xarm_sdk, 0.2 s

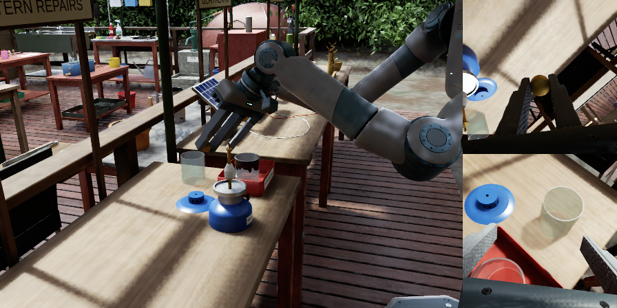R 793 -289 954, 65 20 -74, 29 -96 0, 125. L 840 210 1115, 58 -21 -79, 73 56 39, 27. Base. Camera 808 1144 1442, -2 -94 -35, -100 3 -2
right.set_servo_cartesian([793.5, -288.9, 954.1, -179.7, -42.6, 16.4])
right.set_gripper_position(830)
left.set_servo_cartesian([840.0, 209.5, 1115.4, 153.7, 28.6, 114.4])
left.set_gripper_position(177)
base.move(0.0, 0.0, 0.0)

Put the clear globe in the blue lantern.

right.set_servo_cartesian([845.9, -304.9, 934.6, -179.8, -43.7, 11.8])
right.set_gripper_position(850)
left.set_servo_cartesian([839.7, 209.6, 1115.9, 153.7, 28.7, 114.4])
left.set_gripper_position(2)
base.move(0.0, 0.1, 0.0)
